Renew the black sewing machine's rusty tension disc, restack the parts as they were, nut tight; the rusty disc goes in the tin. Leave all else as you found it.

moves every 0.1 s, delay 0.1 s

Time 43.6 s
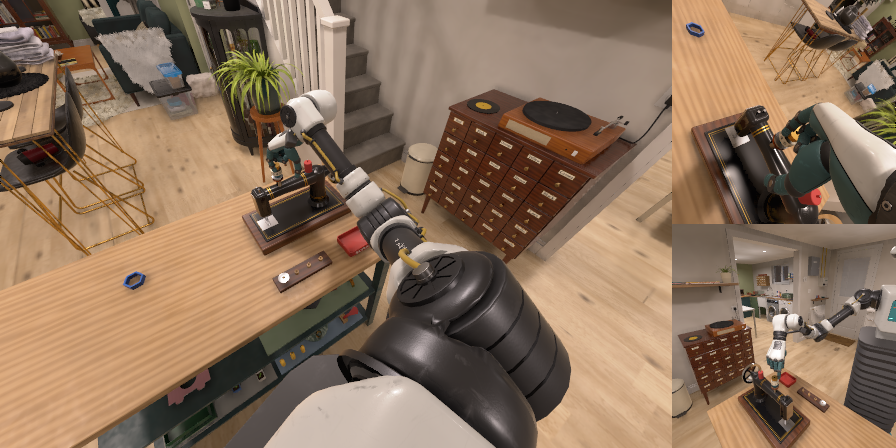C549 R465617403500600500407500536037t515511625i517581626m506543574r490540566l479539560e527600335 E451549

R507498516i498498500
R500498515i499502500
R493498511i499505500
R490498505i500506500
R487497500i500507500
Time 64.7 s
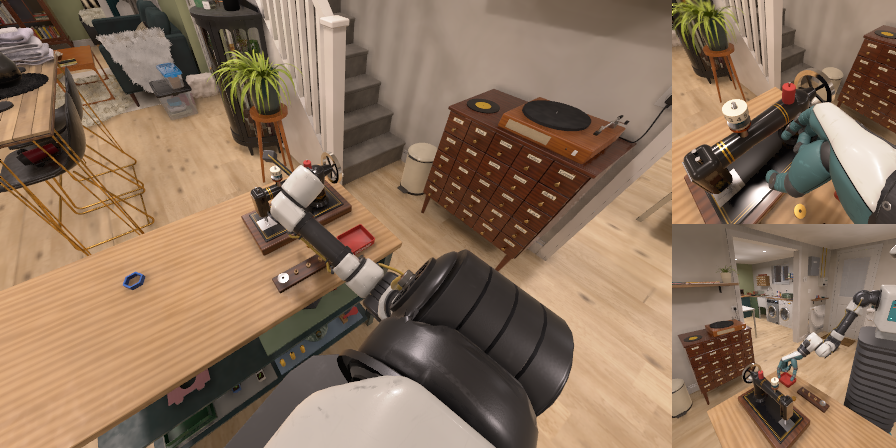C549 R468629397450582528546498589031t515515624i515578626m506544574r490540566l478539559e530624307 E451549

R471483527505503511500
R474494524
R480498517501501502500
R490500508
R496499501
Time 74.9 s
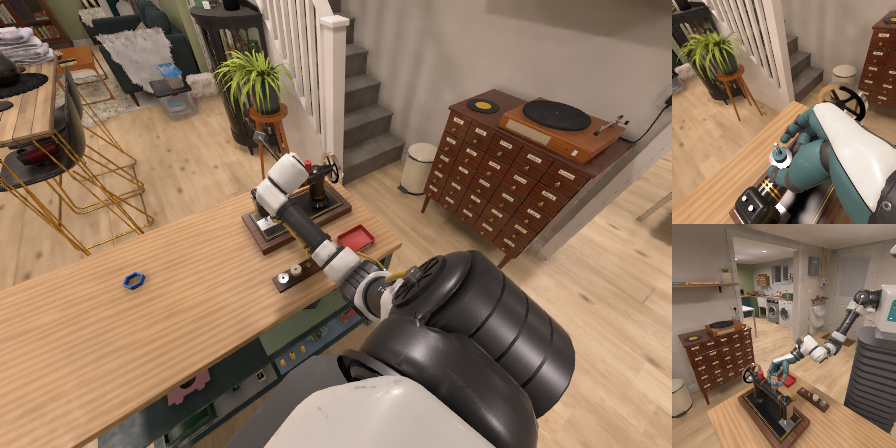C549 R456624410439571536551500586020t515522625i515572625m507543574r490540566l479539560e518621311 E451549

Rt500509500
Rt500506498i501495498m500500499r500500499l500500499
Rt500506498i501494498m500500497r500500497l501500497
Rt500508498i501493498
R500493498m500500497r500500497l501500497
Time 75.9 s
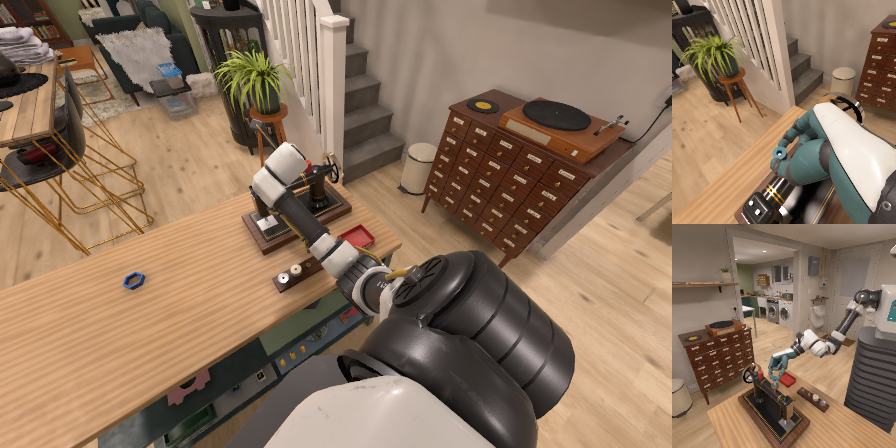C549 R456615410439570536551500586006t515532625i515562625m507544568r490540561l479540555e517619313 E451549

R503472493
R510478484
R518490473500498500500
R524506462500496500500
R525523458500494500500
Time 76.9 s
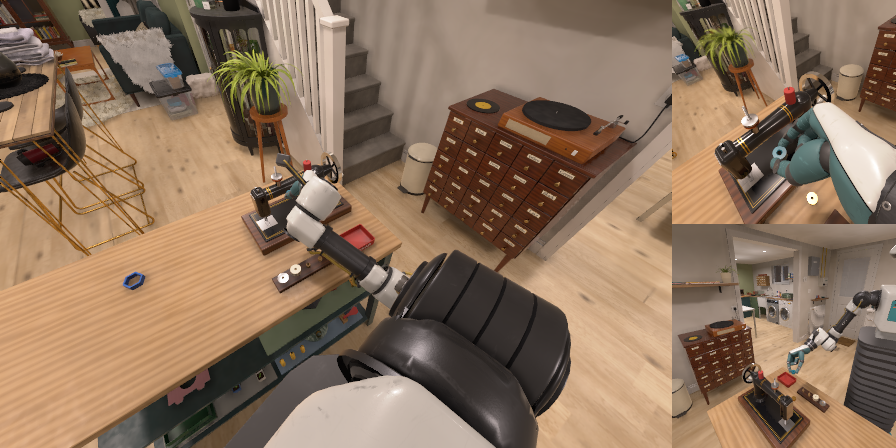C549 R470625385435571528540500592006t515533625i515562626m507544566r490541560l479540554e545624302 E451549

R513546466500492500500
R514546467500493500500
R514548466500493500500
R513547467500494500500
R511547471500496500500
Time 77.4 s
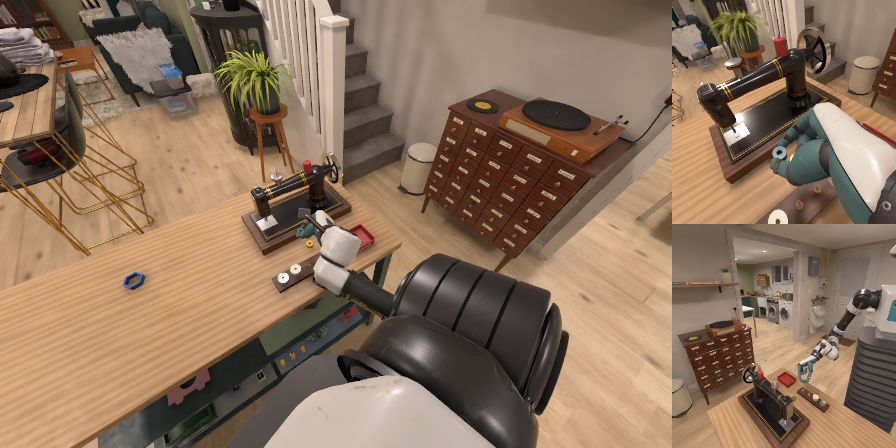C549 R477648369432570520528500596006t515533625i515562626m507544566r490541560l479540554e562625284 E451549

R508548478
R505543486
R501533493
R499519498
hold
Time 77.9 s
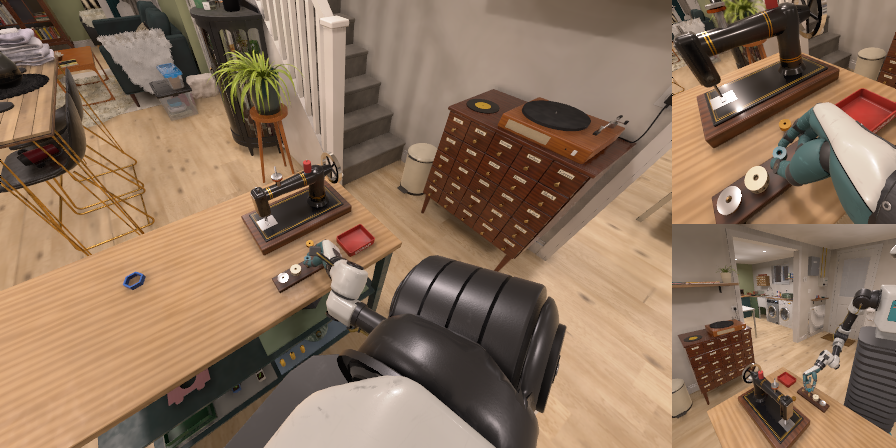C549 R480668361431570518526500597006t515533625i515562626m507544566r490541560l479540554e562626271 E451549

R499501500
hold
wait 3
R498499501
hold
hold
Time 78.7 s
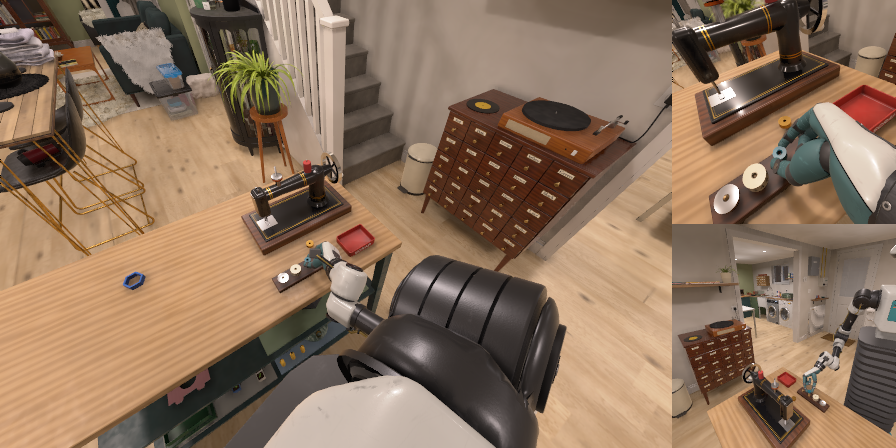C549 R480669361431570518526500597006t515533625i515562626m507544566r490541560l479540554e561627270 E451549

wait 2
R500500499
R501502498
R501504498
R500504498
R499504499
R498504499
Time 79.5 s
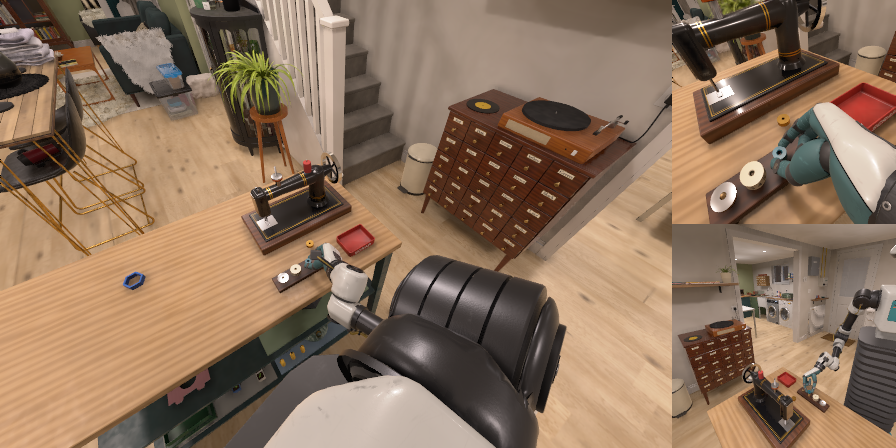C549 R481671360431570518526500597006t515533625i515562626m507544566r490541560l479540554e561627270 E451549

R498505500
R499505500
hold
hold
hold
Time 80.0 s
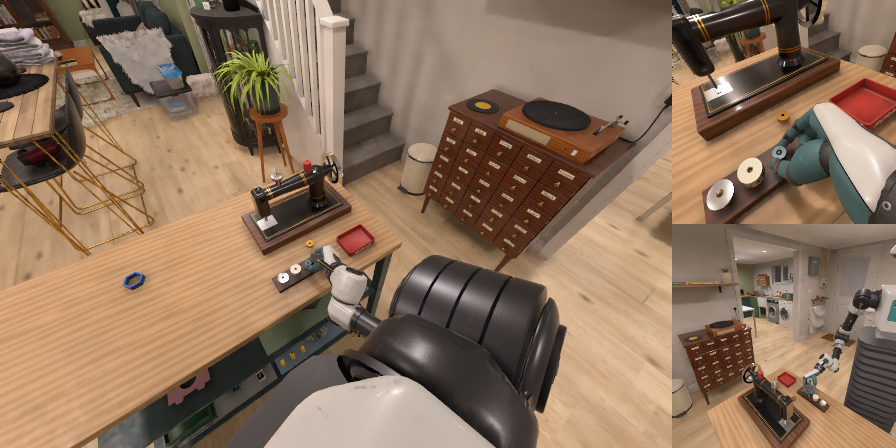C549 R481673360431570518526500597006t516533625i515563626m507544566r490541560l479540554e561627269 E451549

Rt500503499i501496499
R499497499t499500500i500499500
Rt500498500i500502500
R499494500t500496500i499504500
R499486500t501489500i500510500m500500502r500500502l500500501
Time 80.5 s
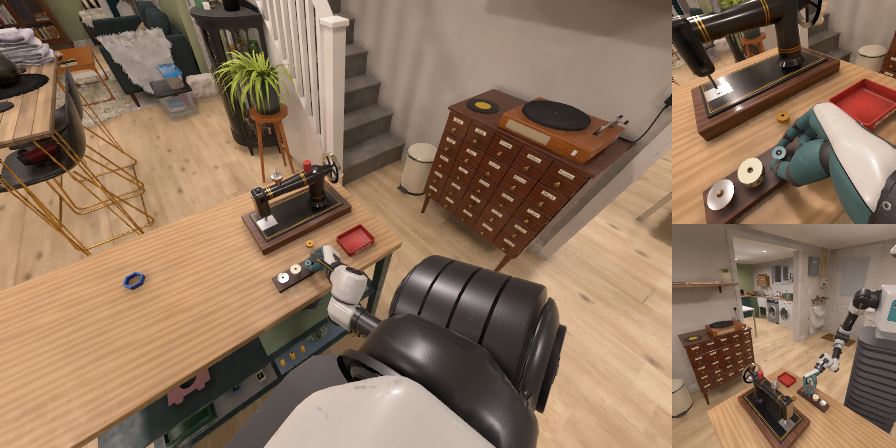C549 R481672360432571518526500597009t515530625i515565626m507544566r490541560l479540554e561627269 E451549

R498474502t500484500i500515500m500499503r500499504l500500502
R496461507500502500500i500511500m500498504r500499504
R493452516500504500500m499500505r500500503l500500502
R488451528500505500500m499501504r500500502
R484454537500507499500m500501503r500500502l500500502
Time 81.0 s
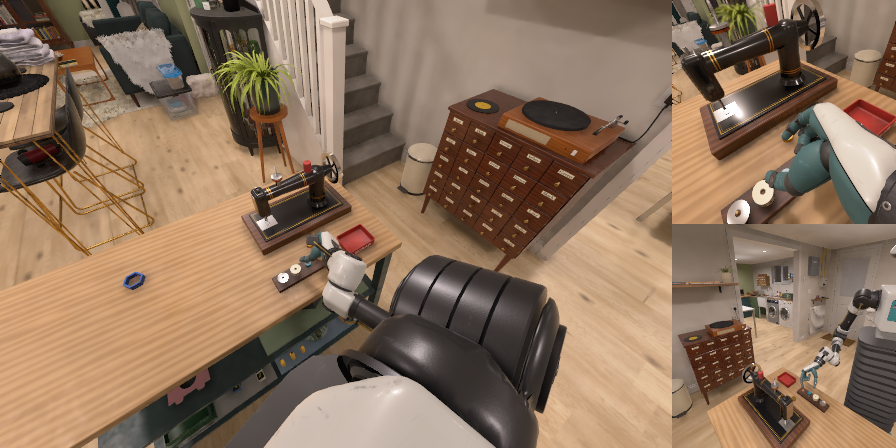C549 R479657364432570521529500596031t515515625i515578626m506543572r490540564l478540557e563626274 E451549

R482459543500508499500
R482461544500509500500m500500501
R482461545500509500500t500501500
R482461545500509500500l501499501
R480462545500508500500
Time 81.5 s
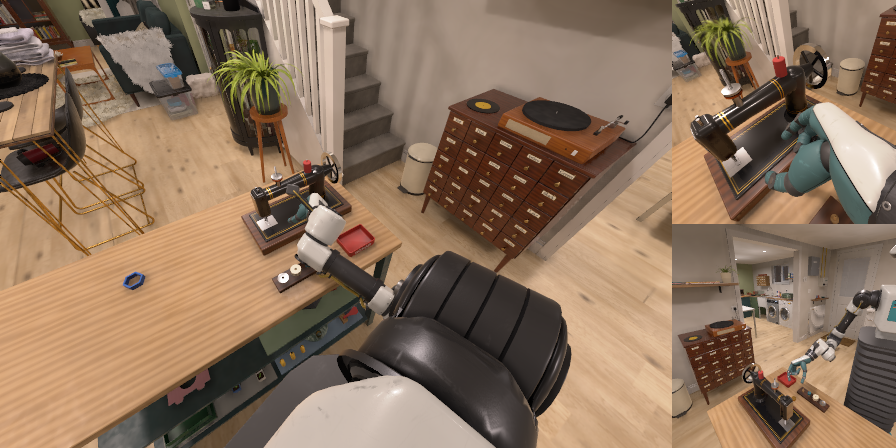C549 R471638385435570529541500591031t515514625i515579626m506543574r490540566l478540558e550627292 E451549

R478465545500508499500
R473476543500506499500
R469486539501505500500
R473495529
R479499519
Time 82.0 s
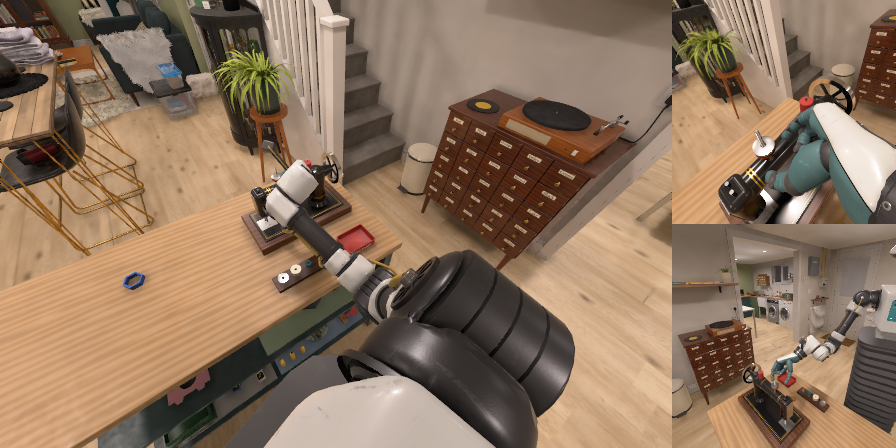C549 R459626406439571535551500586031t515515625i515579626m506543574r490540566l479539559e525623308 E451549

R490500509
hold
hold
R500498498500500500500
hold
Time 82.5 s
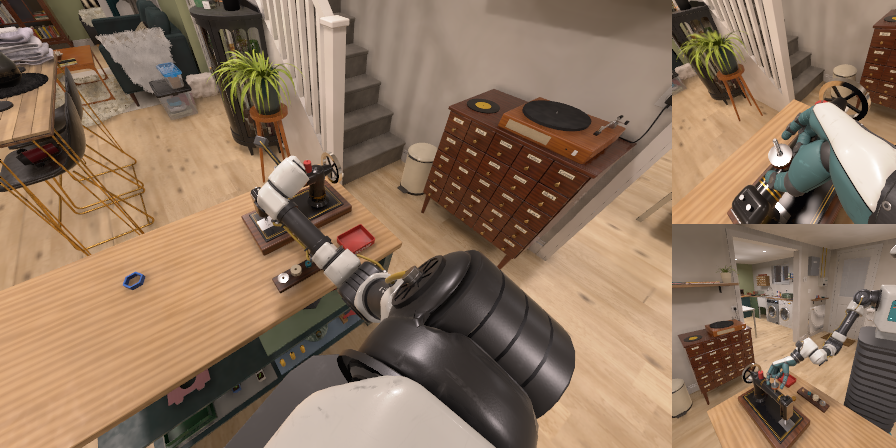C549 R456627410439570536551500586031t515515625i515579626m506543574r490540566l479539559e518621310 E451549

Rt500512500i500487500
hold
Rt500511499i500493499
Rt500501499i500497499
Rt500504499i501492499m500500499r500501499l500500499
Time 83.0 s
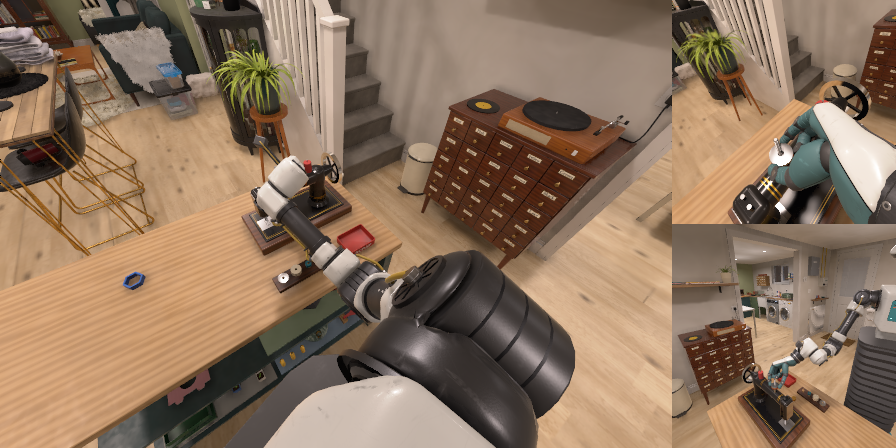C549 R455627410439571536551500586017t515524625i515570626m506543574r490540566l479539559e518621310 E451549

Ri501492499m500500497r500500498l500500498
R500494498r500500497l500500497
R500487498i500495499m500500497r500500497
R500480499m500500497l500501498
R500476499r500501498
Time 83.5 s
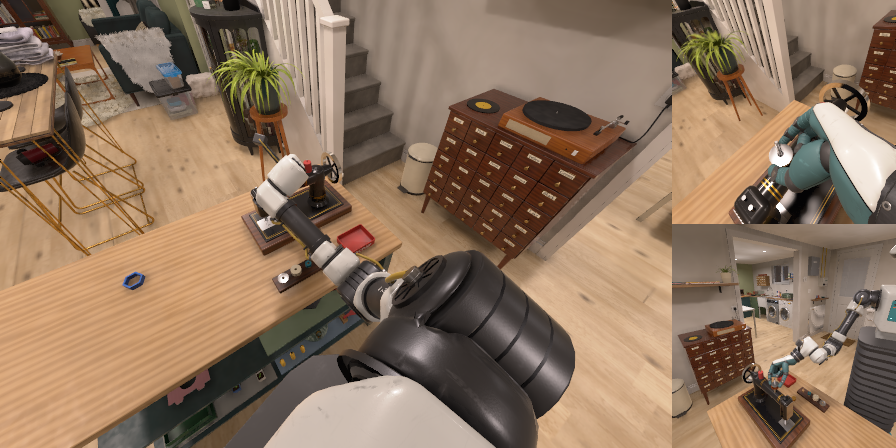C549 R455624410439571536551500586017t515523625i515568626m506543570r490540562l479539556e517621310 E451549

R501475498
R500474498
R500474498
R500475499
R504476494
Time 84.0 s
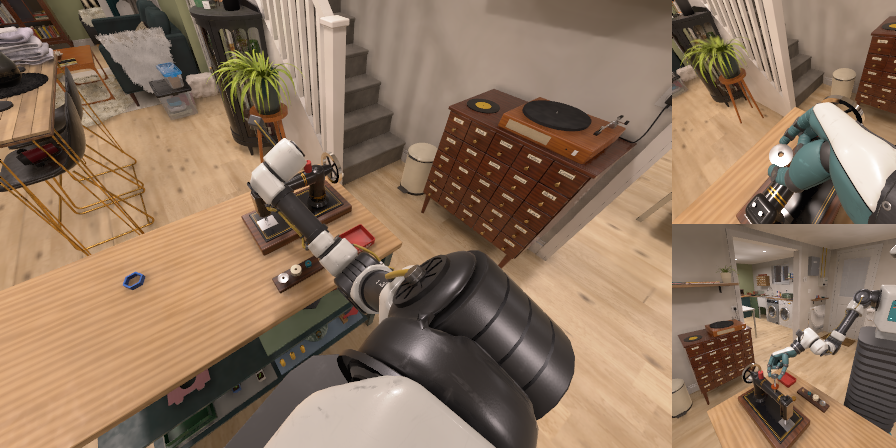C549 R456613410439571536551500586017t515523625i515568626m506543569r491541561l479540555e516619314 E451549

R510480485500499500500
R518491473500498500500
R526507464500496500500
R529523460500494500500
R528534462500493500500
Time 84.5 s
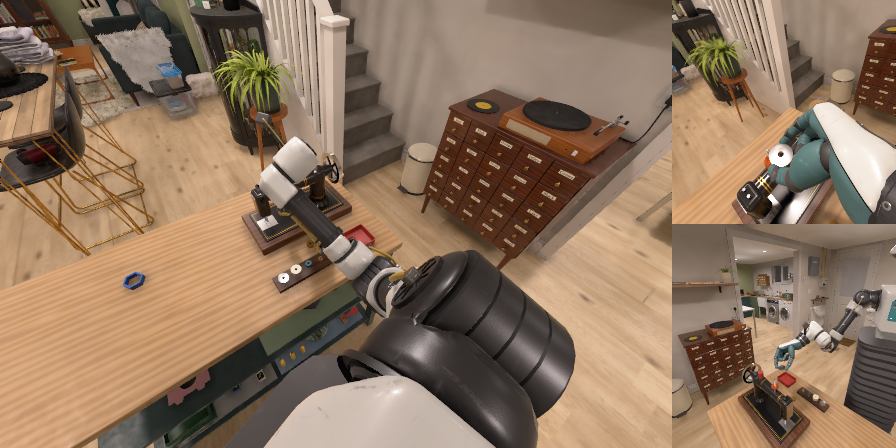C549 R463610400438571534548500588017t515523625i515568626m506543569r491541561l479540555e525620313 E451549

R525540466500492500500
R523544469500492500500
R522545471500492500500
R522547471500492500500
R522546472500493500500
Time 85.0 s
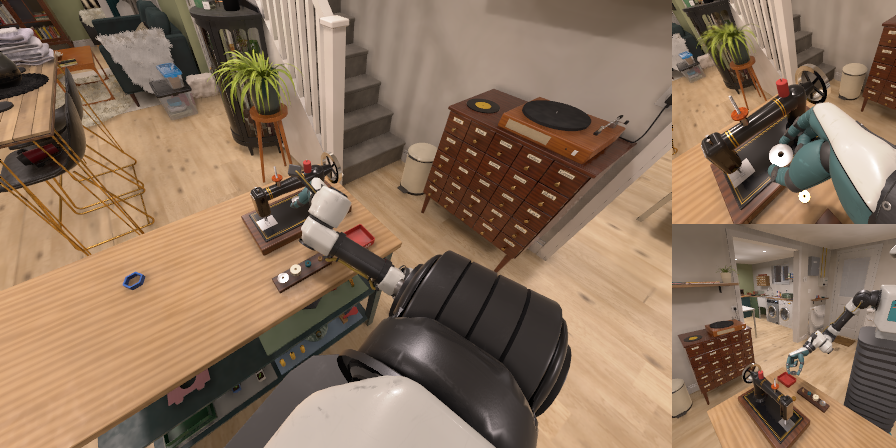C549 R476633383434570525535500594017t515523625i515568626m506543569r491541561l479540555e560621298 E451549

R522546472500493500500
R522546472500493500500
R521547472500494500500
R518547476499496500500
R514548481
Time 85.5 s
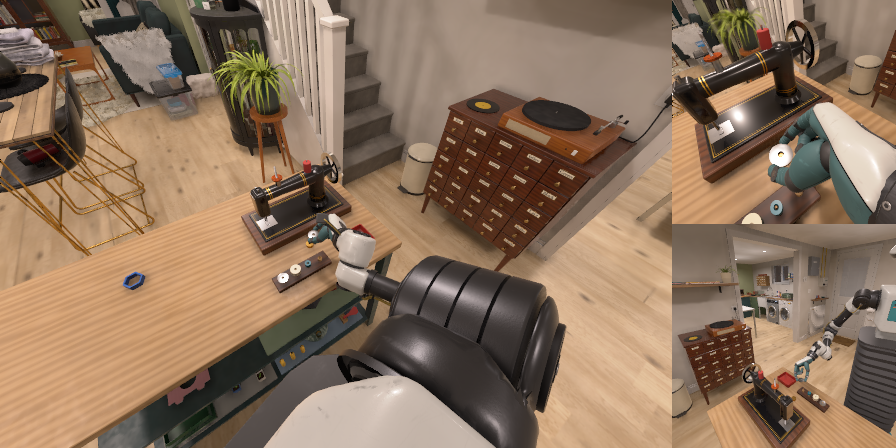C549 R486654371432570519526500596017t515523625i515568626m506543569r491541561l479540555e573617288 E451549

R507541489
R503532494
R499519498
R499509500
hold
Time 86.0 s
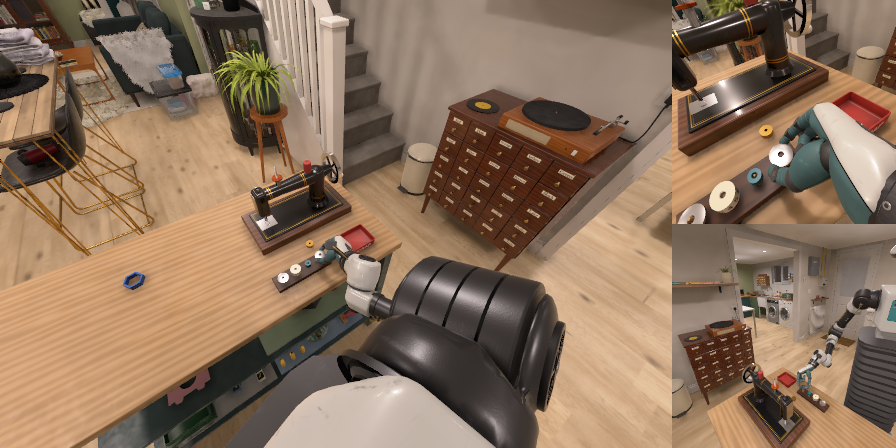C549 R489670367431570518525500597017t515523625i515568626m506543569r491541561l479540555e571621278 E451549

hold
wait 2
R498500500
R498501501
R498503501
R499504501
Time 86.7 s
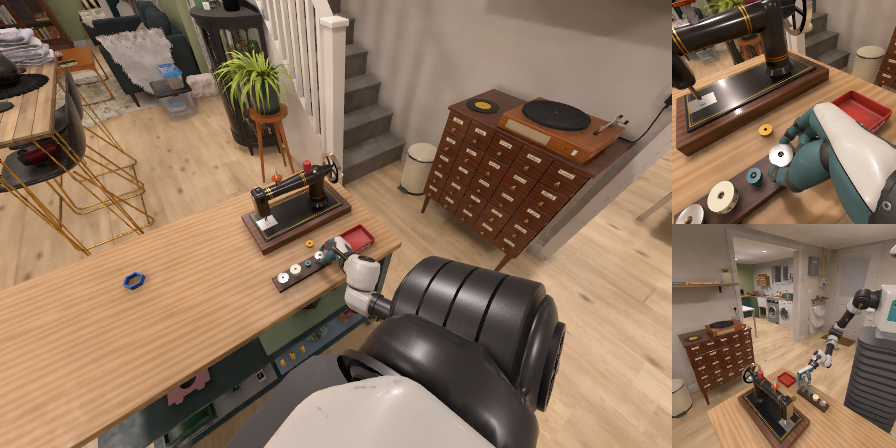C549 R489671367431571518525500597017t515523625i515568626m506543569r491541561l479540555e570621278 E451549

R499504500
R499503499
R499503499
R499504500
R499502500
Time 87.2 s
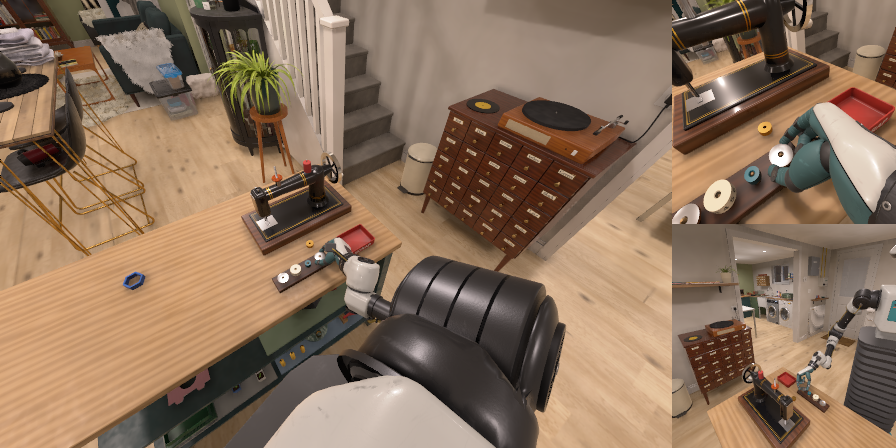C549 R489673367431571518525500597017t515523625i515567626m506543569r491541561l479540555e569622278 E451549

hold
hold
Rt500502499i500497499
R499497500t500499500i500499500
R499496500t500498500i500502500
